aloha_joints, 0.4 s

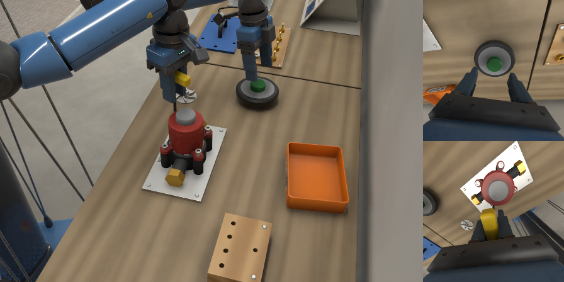R joints -54 22 85 0 -107 -108, 368 174 155, 0 0 -100, -31 -95 0, 22. L joints 30 10 90 8 -91 -41, 489 412 94, 21 -5 -98, 21 98 0, 66. Torso joints 831. Base. Camera 692 -474 711, -25 67 -70, 93 36 2
[0.519, 0.171, 1.573, 0.146, -1.584, -0.720, 0.70, -0.935, 0.385, 1.476, -0.002, -1.864, -1.889, 0.23, 0.831, 0.000, 0.000, 0.000]

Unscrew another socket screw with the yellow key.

[0.519, 0.170, 1.574, 0.146, -1.585, -0.720, 0.70, -0.936, 0.390, 1.490, -0.003, -1.884, -2.292, 0.00, 0.831, 0.000, 0.000, 0.000]
